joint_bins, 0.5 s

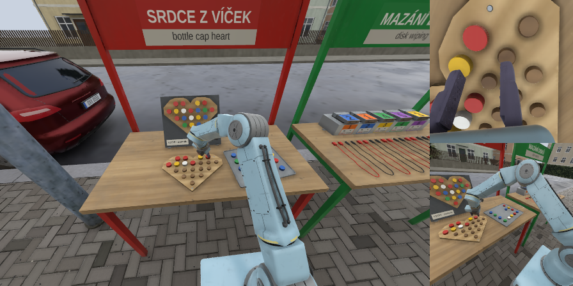R joints -5 47 26 85 -66 63 -99, 653 157 76, 24 -25 -94, -71 -71 1, 42. Torso joints 508. Base. Camera 26 176 659, 78 -8 -62, -10 -100 0

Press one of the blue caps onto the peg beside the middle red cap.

168 126 131 134 129 111 103 147 128 128 128 128
